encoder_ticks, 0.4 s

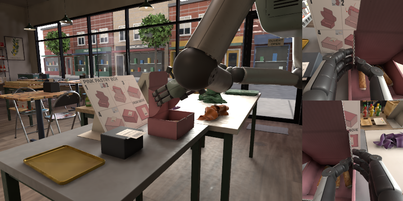R joints -8 14 -36 114 17 -41 94, 535 -35 971, 82 27 -50, 32 -95 0, 0, tips 0 -8 144, 23 6 147, 0 7 147, -23 7 147. L joints 14 35 -79 118 83 -50 98, 490 166 972, 86 11 -50, 13 -99 1, 0, tips 0 8 145, 23 -7 146, 0 -6 147, -23 -6 147. Torso joints 887. Base. Camera -103 805 1115, 70 -70 -17, -71 -71 -1
1957,2205,1641,3344,2245,1581,3117,0,0,-8,144,23,6,147,0,7,147,-23,7,147,2211,2442,1149,3391,2988,1478,3158,0,0,8,145,23,-7,146,0,-6,147,-23,-6,147,887,0,0,2048

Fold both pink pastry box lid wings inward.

1922,2121,1564,3281,2476,1738,3012,0,0,13,133,23,-5,141,0,-5,141,-23,-6,141,2023,2234,1360,3296,2985,1703,3039,0,0,-13,133,23,3,142,0,7,140,-23,7,140,887,0,0,2048
